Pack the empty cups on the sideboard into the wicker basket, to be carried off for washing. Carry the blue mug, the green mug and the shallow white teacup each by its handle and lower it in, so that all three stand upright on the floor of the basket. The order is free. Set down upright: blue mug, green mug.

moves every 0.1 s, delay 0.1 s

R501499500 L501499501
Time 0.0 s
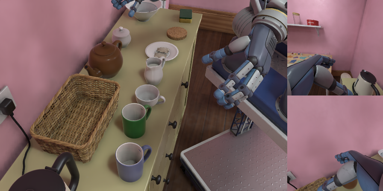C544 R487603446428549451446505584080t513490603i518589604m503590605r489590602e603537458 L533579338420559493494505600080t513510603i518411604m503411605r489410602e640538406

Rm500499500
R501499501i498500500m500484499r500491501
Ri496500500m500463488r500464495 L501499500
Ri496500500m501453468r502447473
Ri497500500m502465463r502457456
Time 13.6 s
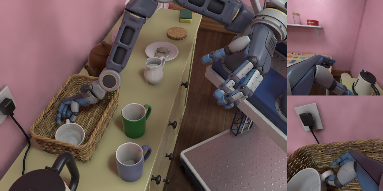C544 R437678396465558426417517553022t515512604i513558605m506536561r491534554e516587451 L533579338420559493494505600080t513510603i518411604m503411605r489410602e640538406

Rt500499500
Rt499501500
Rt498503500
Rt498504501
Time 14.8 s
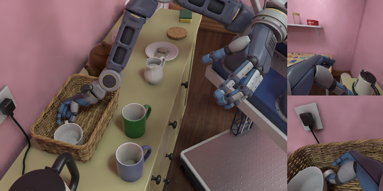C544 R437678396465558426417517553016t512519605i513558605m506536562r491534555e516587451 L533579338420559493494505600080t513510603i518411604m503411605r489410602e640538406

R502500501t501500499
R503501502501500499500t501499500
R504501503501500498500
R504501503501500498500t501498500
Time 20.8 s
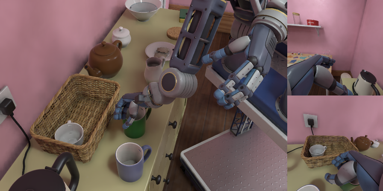C544 R489657378456583466450509586029t513520604i518560605m504563605r489561603e556557417 L533579338420559493494505600080t513510603i518411604m503411605r489410602e640538406

R535510482506512493500t501516496i500491498m500497499
R528508486505510495500t500501500i500500499m500499500
R521506489503507496500i500502500
R515504492502505497500
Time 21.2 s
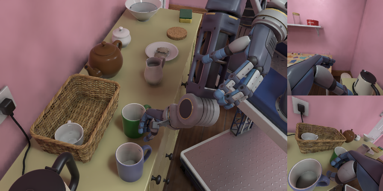C544 R504662371461590481466505594019t513526603i518556605m504560605r489560603e556563407 L533579338420559493494505600080t513510603i518411604m503411605r489410602e640538406

R508502497501503498500
Rt500498500
R501499501
hold
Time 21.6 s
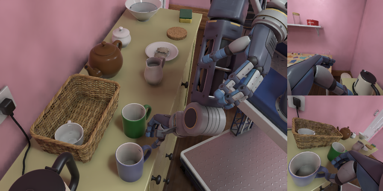C544 R509664368463592486472503596028t513519604i518560605m504560605r489560603e556565405 L533579338420559493494505600080t513510603i518411604m503411605r489410602e640538406

hold
R500500500
R498508500
R496516500
R495521499
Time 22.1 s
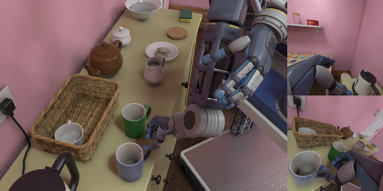C544 R508666368463592486472503596028t513519604i518560605m504560605r489560603e556566404 L533579338420559493494505600080t513510603i518411604m503411605r489410602e640538406

R494522499
R495518499
R498512500
R500506500
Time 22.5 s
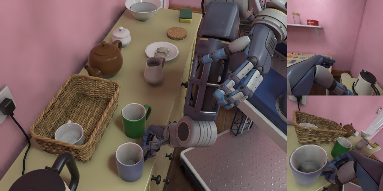C544 R506675367463592486472503596028t513519604i518560605m504560605r489560603e552572401 L533579338420559493494505600080t513510603i518411604m503411605r489410602e640538406

hold
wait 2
Rt500505500i500495500m500495500r500494500
hold
Ri500495500m500495500r500494500
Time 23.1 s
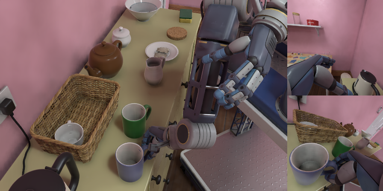C544 R506676367463592486472503596026t513520604i518559605m504559605r489559603e552573400 L533579338420559493494505600080t513510603i518411604m503411605r489410602e640538406

Rt500504500i500494500m499500500r500494500
Ri500495500r500494500
Rt500504500i500494500r500494499
Rt500504500i500494500m500501500r500494499
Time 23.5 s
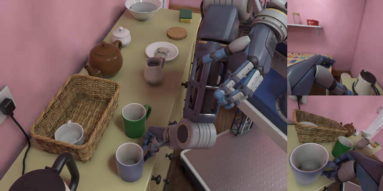C544 R506676367463592486472503596016t513525604i518552606m503556605r489551603e552573400 L533579338420559493494505600080t513510603i518411604m503411605r489410602e640538406

Rt500504500i500494500r500494500
Rt500504500i500494500r500495500
Rt500504500i500495500
Rt500504500i500499499
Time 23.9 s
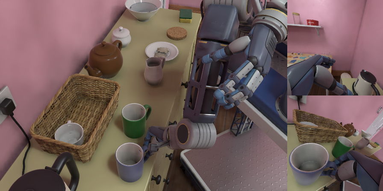C544 R506676367463592486472503596009t513530604i518545606m503557605r489544602e552573400 L533579338420559493494505600080t513510603i518411604m503411605r489410602e640538406

Rt500502500i500499499r500501500
Rt501515494i499490496m500495498
Rt504528485i498481492m501491497
Rt506535476i497475486m501488495
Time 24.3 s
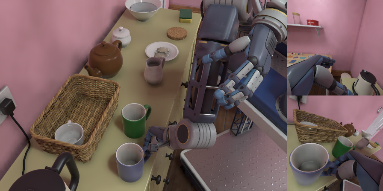C544 R506676367463592486472503596003t513534604i518543605m503556605r489543602e552573400 L533579338420559493494505600080t513510603i518411604m503411605r489410602e640538406

Rt506532478i497474484
R501495501t507530480i497472483
R501490500t508528482i497474484m500491496r500499500
R501484500501500501500t508527483
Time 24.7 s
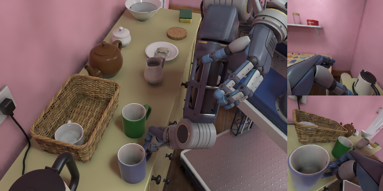C544 R506675367463592486472503596000t510540601i518541605m504552604r489544602e552573400 L533579338420559493494505600080t513510603i518411604m503411605r489410602e640538406

R500476500502501502500m500492497r502492496
R501469500503500504500
R502466500505500506500
R502467500506500507500t510526483r501495497
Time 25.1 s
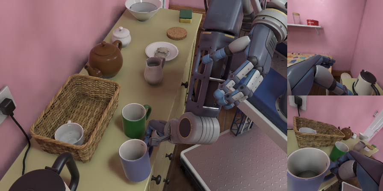C544 R506666367461591489472499596000t510540601i518540605m504550603r490543602e555569402 L533579338420559493494505600080t513510603i518411604m503411605r489410602e640538406

R501471500505500506500
R501480500503500504500
R501490500
hold
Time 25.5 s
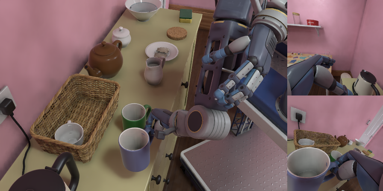C544 R506655367454589496473490596000t510541600i518540604m504550603r490542601e559566403 L533579338420559493494505600080t513510603i518411604m503411605r489410602e640538406

hold
hold
R495493505500496501500t511525484i497475484
R489488510500492501500
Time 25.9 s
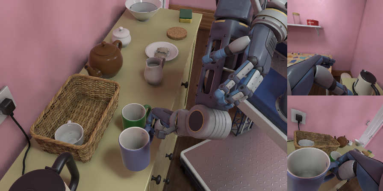C544 R506655367454589497473489596000t510541600i518540604m504550603r490542601e559565403 L533579338420559493494505600080t513510603i518411604m503411605r489410602e640538406

R482483515500488501500
R477481519500485501500
R469480524500481501500
R465480528500478501500
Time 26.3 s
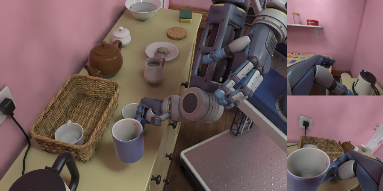C544 R500650372454588491460488591000t511540601i518540604m504550603r490542601e560559411 L533579338420559493494505600080t513510603i518411604m503411605r489410602e640538406

R466484527500476502500
R469488524500474502500
R469491524500472502500t512525485i497474484
R468493525499472502500
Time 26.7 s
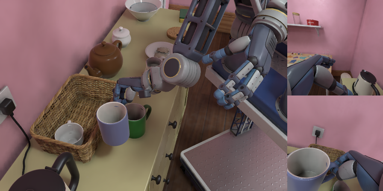C544 R483643383459588475429486569000t511540601i518540604m504550603r490542601e560551425 L533579338420559493494505600080t513510603i518411604m503411605r489410602e640538406

R469495525499474501500
R470497524499475501500e483500532
R472498521499476501500e476503538
R475499519499477501500e472507543
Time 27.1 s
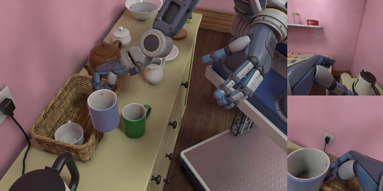C544 R472641392469587462410485540000t511539601i518540605m504549603r490542601e557549437 L533579338420559493494505600080t513510603i518411604m503411605r489410602e640538406

R474500519499479501500e469512548
R470501522499481501500e466520555
R469502522498483501500
R472502520498485501500
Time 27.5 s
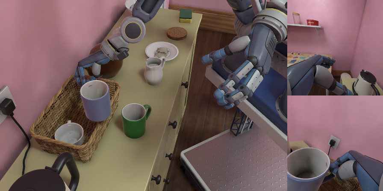C544 R459642401483587454401484505000t511539601i518540605m504549603r490542601e544554457 L533579338420559493494505600080t513510603i518411604m503411605r489410602e640538406

R477501516498487501500t513526483i497473482
R483501512498489501500
R489500508498493500500
R495499504499497500500
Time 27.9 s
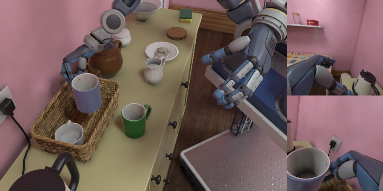C544 R449644408492587450403482485000t511539601i518539604m504549603r490542601e534565476 L532579338420559493494505600080t513510603i518411604m503411605r489410602e640538406

R499498501499499500500
hold
hold
hold
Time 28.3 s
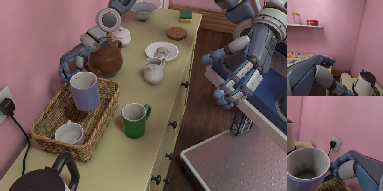C544 R448644410493586450403482482000t511539601i518539604m504549603r490542601e532568480 L532579338420559493494505600080t513510603i518411604m503411605r489410602e640538406

hold
hold
hold
R502498500
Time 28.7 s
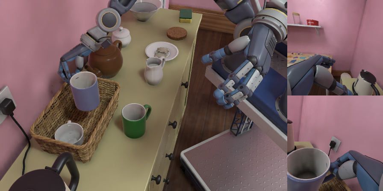C544 R448644409493586449403482483000t511539601i518539604m504549603r490541600e532568480 L532579338420559493494505600080t513510603i518411604m503411605r489410602e640538406

R502498500500500499500
hold
R501498500
R501499500
R501505500
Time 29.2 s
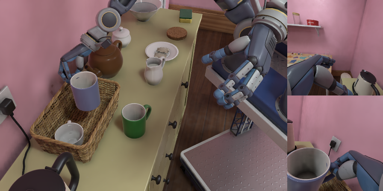C544 R448644409494586450403483482000t511539601i518539604m504548603r490541600e533568479 L533579338420559493494505600080t513510603i518411604m503411605r489410602e640538406

R501513500
R501523500500501500500
R501530500
R501534500500501500500
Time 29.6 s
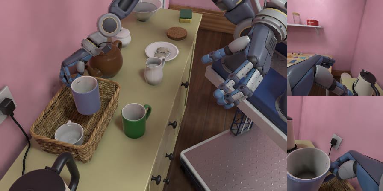C544 R448650409493586450403483483000t511539601i518539604m504548603r490541600e530571479 L533579338420559493494505600080t513510603i518411604m503411605r489410602e640538406

R500535501
R500533500500501500500
R501528500
R501521500
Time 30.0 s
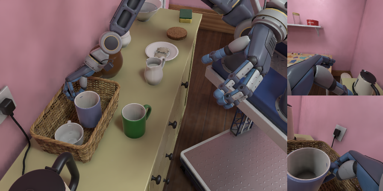C544 R447666409492586450403482484000t511539601i518539604m504548603r490541600e523580480 L532579338420559493494505600080t513510603i518411604m503411605r489410602e640538406

R501517501500501500500
R500510501
R501506500
hold
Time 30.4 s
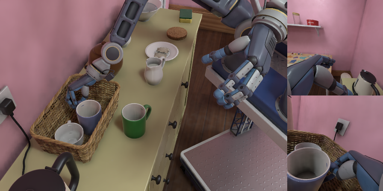C544 R447674409492587451403482485000t511539601i518538604m504548603r490541600e520585479 L532579338420559493494505600080t513510603i518411604m503411605r489410602e640538406

hold
R501499500500500500500t511522488i497479487r500498499
Rt504509496i499491496m500498499r500499500
Rt500499500i500501500m500501500r500501500
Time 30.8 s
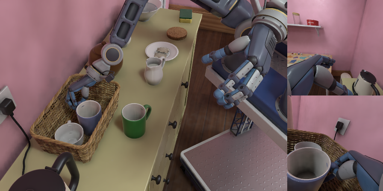C544 R447675409491587451403482485000t511539601i518538604m504548603r490541600e520585479 L533579338420559493494505600080t513510603i518411604m503411605r489410602e640538406

Rt501497500i501502499m500503500r500503500
Rt502496500i501504500m500505500r500505500
Rt502486502i501515500m500513501r500517502
R501499501t502485503i501516501m500512502r499517501
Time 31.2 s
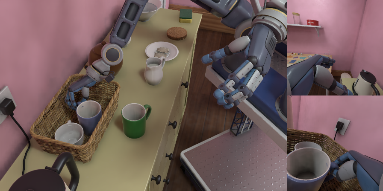C544 R447675409492587451403482485000t510537601i518542604m504551603r490544600e520585479 L533579338420559493494505600080t513510603i518411604m503411605r489410602e640538406

Rt502488503i500512501m500505502r500511501
Rm500498501
Rt501497501
R501499500i500501500
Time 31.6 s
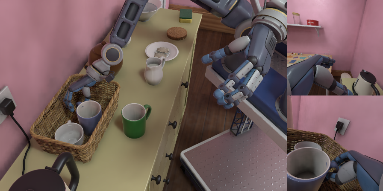C544 R447675409492587451403482485024t512523604i518557605m504561605r489559602e520586479 L532579338420559493494505600080t513510603i518411604m503411605r489410602e640538406

Rt500499500
hold
hold
R502489504t500498500i500501500m500501501r500501500
R503478508
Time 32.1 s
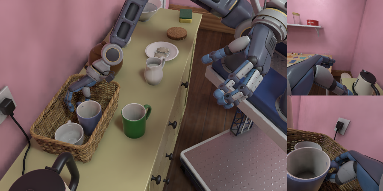C544 R448675409492587451403482485025t512520605i518558605m504558605r490559602e520586479 L532579338420559493494505600080t513510603i518411604m503411605r489410602e640538406

R504465511t500499500m500501500
R507458511500501500500
R514459506501506499500
R523466500502512498500
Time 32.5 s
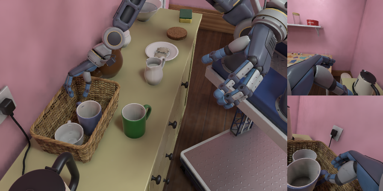C544 R449662413491587451403482486028t512519605i518559605m504559605r489560602e527576482 L533579338420559493494505600080t513510603i518411604m503411605r489410602e640538406

R537479496503518497500
R547491496504523495500
R544498497504526495500e538467438
R537499498504526495500
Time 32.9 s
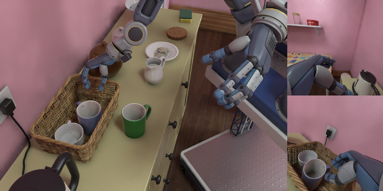C544 R465653412483589459402488515028t512519605i518559605m504560605r490560602e542556462 L533579338420559493494505600080t513510603i518411604m503411605r489410602e640538406

R536501498503526494500
R538502497503526494500
R539504497502527493500
R539506497502528493500e513498481
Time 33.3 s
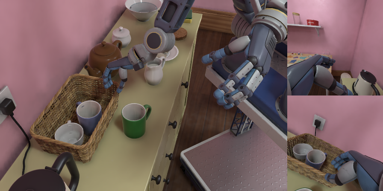C544 R481653412476592470414494551028t512519605i518559605m504560605r490560602e555548442 L533579338420559493494505600080t513510603i518411604m503411605r489410602e640538406

R540509497501527493500
R542512497501524493500 L501499501
R540513496500521494500
R535514497500518495500
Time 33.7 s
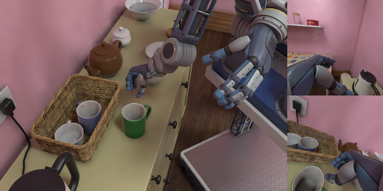C544 R497657410475595480439501579028t512519605i518559605m504560605r490560602e560548435 L533579338420559493494505600080t513510603i518411604m503411605r489410602e640538406

R528513498500515495500
R520510498499511496500
R512506499499507498500
R506503500
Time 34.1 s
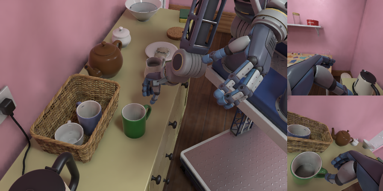C544 R508662409477596483456505590028t512519605i518559605m504560605r490560602e559549431 L533579338420559493494505600080t513510603i518411604m503411605r489410602e640538406

hold
hold
R500499501
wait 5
R500499501
hold
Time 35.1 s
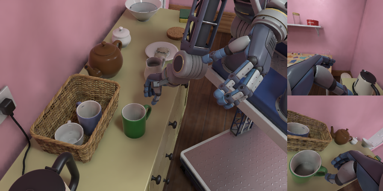C544 R509663409477596484457505590028t512519605i518559605m504560605r490560602e559550430 L533579338420559493494505600080t513510603i518411604m503411605r489410602e640538406

hold
hold
R500508500
R498518499
